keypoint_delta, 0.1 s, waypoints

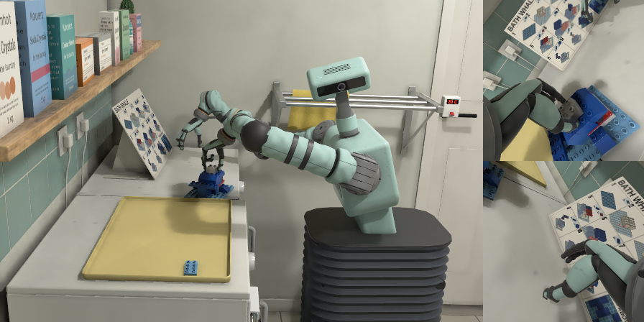R -183 601 2107, 1 100 0, -85 1 -53, 64, tips 13 1 104, 18 78 105, 3 78 105. L -81 587 1804, 0 100 0, 95 0 -30, 23, tips 13 -15 104, 12 -64 105, 5 -37 56. Base. Camera 1527, 1 30 95, 100 -4 0

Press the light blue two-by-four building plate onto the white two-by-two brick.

R500500499504501503496501498t499500500i500500500m500500500 L500476499496500504504500500t499500500i500500500m500500505 B500500500
